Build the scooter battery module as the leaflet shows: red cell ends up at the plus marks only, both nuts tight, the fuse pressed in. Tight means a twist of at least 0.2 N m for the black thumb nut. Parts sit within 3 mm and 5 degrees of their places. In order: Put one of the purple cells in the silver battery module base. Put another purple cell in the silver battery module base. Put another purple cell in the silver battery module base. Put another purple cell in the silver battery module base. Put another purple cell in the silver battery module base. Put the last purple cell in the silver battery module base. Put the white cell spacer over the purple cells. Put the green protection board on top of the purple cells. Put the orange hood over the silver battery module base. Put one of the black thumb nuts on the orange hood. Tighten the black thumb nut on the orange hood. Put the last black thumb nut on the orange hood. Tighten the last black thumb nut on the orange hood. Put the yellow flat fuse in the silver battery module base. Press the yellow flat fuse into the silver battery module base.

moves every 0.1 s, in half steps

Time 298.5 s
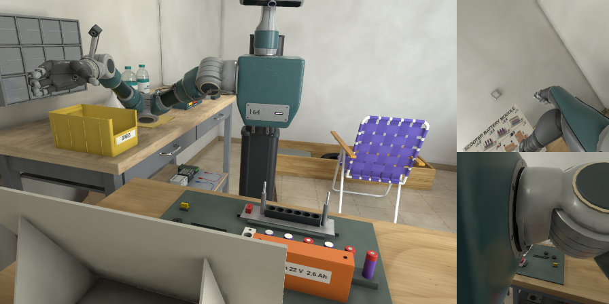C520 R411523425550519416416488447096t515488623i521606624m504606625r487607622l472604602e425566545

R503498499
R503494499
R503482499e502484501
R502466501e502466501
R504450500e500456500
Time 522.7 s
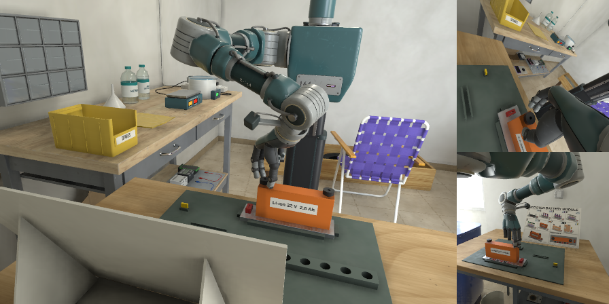C520 R525576418500600500467500594038t515520624i524573625m506573626r490540566l479539560e481501444

Rt500505500i500495500m500494500
Rt500505500i500495500m500494500
Rt500504500i500495500m500494500
Rt500504500i500495500m500494500
Rt500505500i500495500m500494500
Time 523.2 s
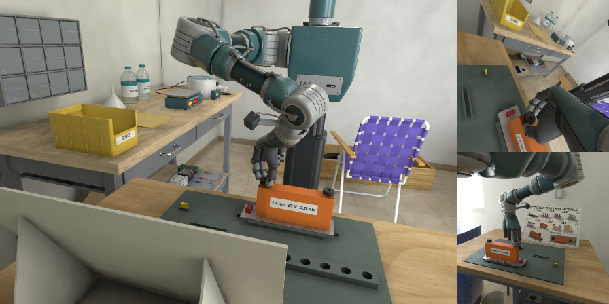C520 R525576418500600500467500594023t515526625i524565625m506563626r490540566l479539560e481501444

Rt500505500i500495500m500494500
Rt500500499i500495500m500499499
Ri500495500
Rt500504499i500499499m500496498
Rt501511498i499498499m500493498r500501499l500500499
Rt501515497i499496498m500492497r500500497l501500497
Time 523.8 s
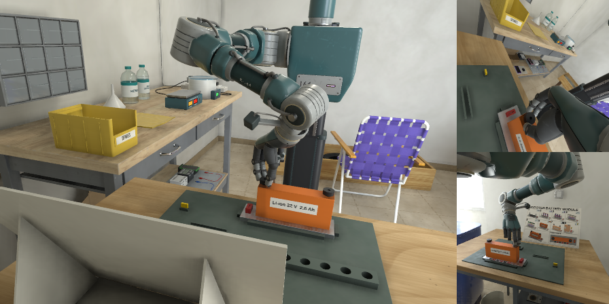C520 R525577418500600500467500594019t515528624i524561625m506562626r490540566l478539559e481501444

R502498501500506500500t501513497
R502500501500528500500m500492497r500500497l501501497
R504500502500554500500i499495499r500500497l501501497
R504500502500582500500t501513497r500500497e468512526
R502500501498600499500m499491497r500500497l500500498
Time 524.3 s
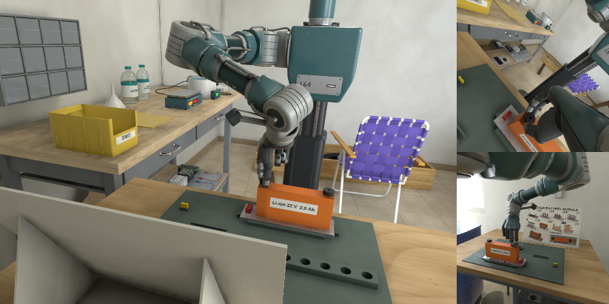C520 R525577418500600500502500600018t515529624i524561625m507562626r490540561l479540555e477503447

R502500501498608499500t501515496i498494498r500500497l500500498e445512552
R502500501500610500500t502516495m499490496l500500498
R504500502500610500500i498493498r500501498l500501498
R504500502498610499500
R502500501498610499500m500490496
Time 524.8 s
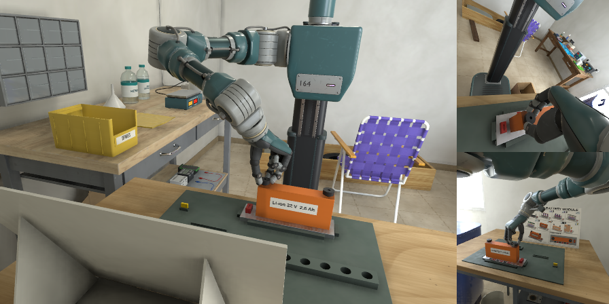C520 R525576418500600500589500545017t515529624i523561625m506562626r491541557l479541552e461506464

R502500501498610499500i499493497r499501499l500501499
R502500501497610501500
R502500501497604501500
R502500501498584499500r500502499e487430536
R502500501498564499500
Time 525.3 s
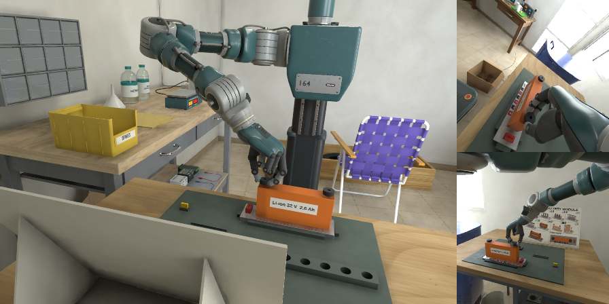C520 R525576417500600500592500461017t515530624i524561625m506562626r490542556l478541551e452500481

R502500501499556502500
R501500503499554502500e502472510
R503500504500554500500e493504517
R503500504500554500500e489538521
R504500502500556500500
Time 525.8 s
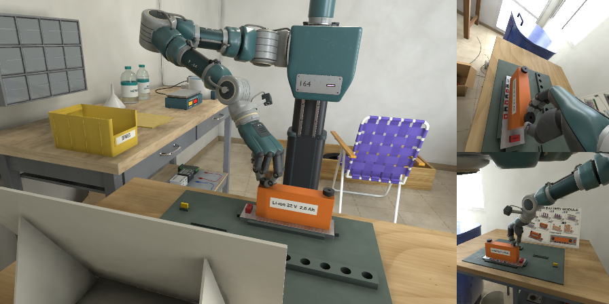C520 R525577417500600500563500423017t515529624i524561625m506561626r490543556l478541551e451495484

R504500502500560500500
R504500502500570500500
R502500501499582502500
R502500501499594502500
R502500501499604502500e535526421
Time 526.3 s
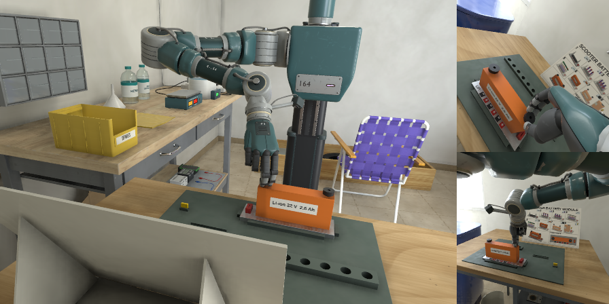C520 R525577417500600500497500400017t516529624i524561625m506561626r490543556l478541551e452506480

R502500501500610500500
R502500501500612500500
R502500501501610503500e565538408
R504500502501608503500e571504409
R504500502501580503500e553484435
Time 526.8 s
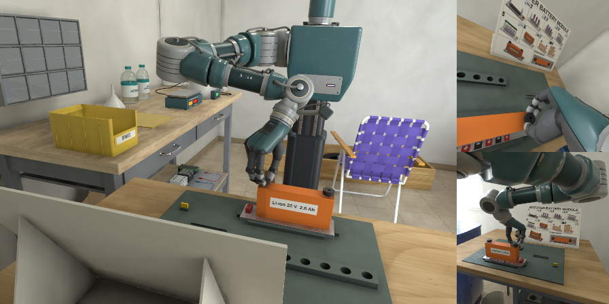C520 R525577417500600499416500446017t515529624i524561625m506561626r490543556l478541551e467513457

R504500502501538503500
hold
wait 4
R501502503
hold
hold
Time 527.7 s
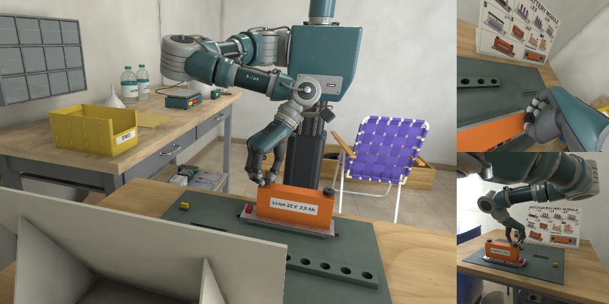C520 R525577417499600499412499453017t515529624i524561625m506561626r490543556l478541551e471511453

R503498504500498500500t501511498i499495499m500494498e497488501
R503496504500494500500t500503500i500499500m500499500e497480501
R504494502500482500500t500499500i500501500m500501500e493468505
R502492501502466501500t500498500m500501500
R502494501500440500500t499498499i500501499m500501499
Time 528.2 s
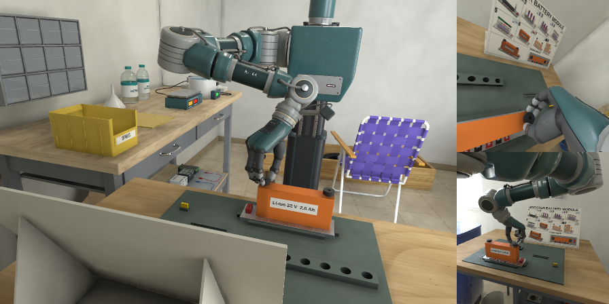C520 R525576417500600500416499445020t516527625i524563625m506562626r490543556l478541551e470506454

R502496501500416500500t499498499i500502499m500502499
R502498501500398500500t499494499i500507500m500509499r500499502l500499501
R504498502500390500500t500491500i500511501m500512500r500497503l500498505
R504498502500388500500t500494501r500499505l501498505e443472603
R504498500500390500500r500499503l501498504
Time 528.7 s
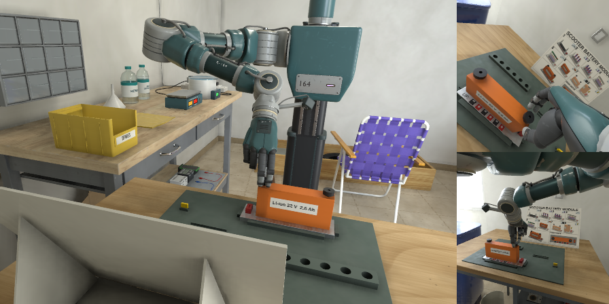C520 R525576418499600500493500400040t515519624i524573625m506574626r490541559l478539555e455500474

R504498500501400498500i499502500r500500502l501500504
R503500499499412497500r500501504e488456539
R503498499499422497500r500500504l500500503
R503496499499438497500r500500502
R501496498499450497500r500500502l500500501e519450485
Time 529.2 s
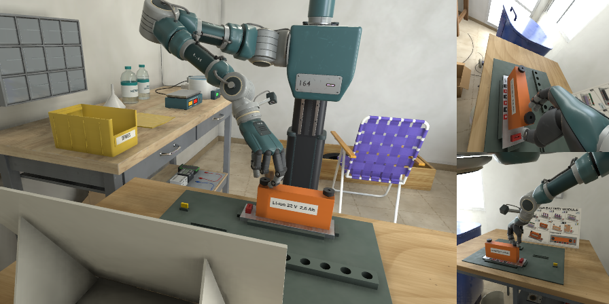C520 R525576418499600500564501423042t515518625i523575625m506575626r490541564l479539559e454488481

R500498500500456500500r500499501e509482491
R501498498499456502500e496524500
R504500502500452500500r500499501
R503500504500442500500
R505500503500432500500
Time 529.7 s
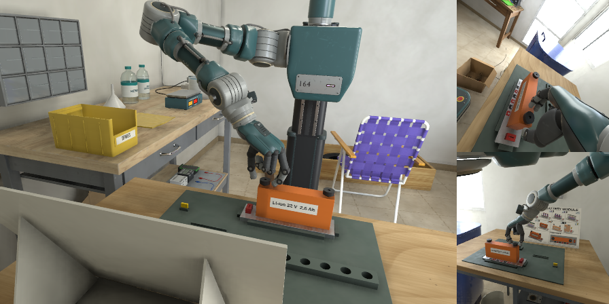C520 R525576417499600500590501457042t515518625i523575625m506575626r490540566l479539560e453492480

R505500503501424498500
R505500503501410498500
R504498502500396500500e530530435
R504498502500390500500e545514420
R504500502500388500500
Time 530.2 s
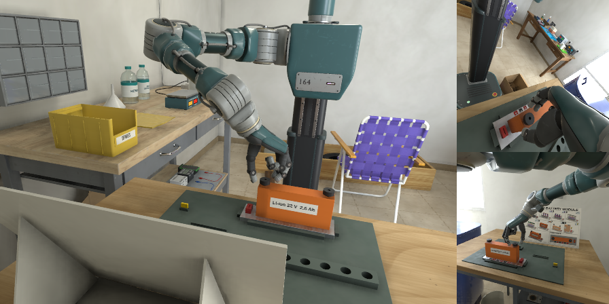C520 R525575418500600499593500538042t515518625i523575625m506575626r490540566l479539560e459501467

R502502501501386503500e558508420
R502498501501386503500e564500423
R502500501501386503500e564494432
R499500502499386502500e561490442
R499498502498388504500
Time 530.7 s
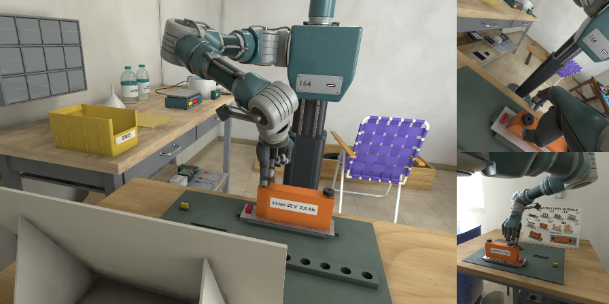C520 R525575418502600500516500599042t515518625i523575625m506575626r490540566l479539560e474502449

R499500502498394504500e548484462
R500504500500432504500
R501508498500472504500
R500508500499496502500
R502504501
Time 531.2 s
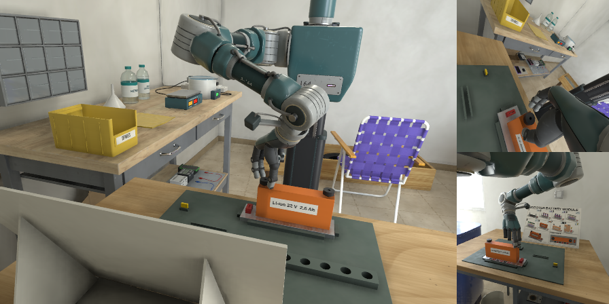C520 R525577418500600500466500594042t515518625i523575625m506575626r490540566l479539560e481500444

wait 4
R502498501
hold
R502498501
hold
hold
Rt500506500i500495500m500494500
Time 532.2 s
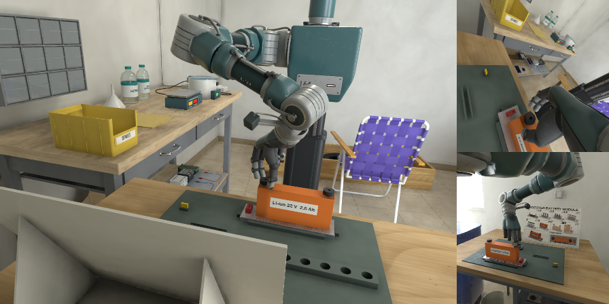C520 R525577418500600500467500594042t515518625i523575625m506575626r490540566l479539560e481500444

hold
Rt500506500i500495500m500494500
Rt500505500i500495500m500494500
Rt500505500i500495500m500494500
Rt500505500i500495500m500494500
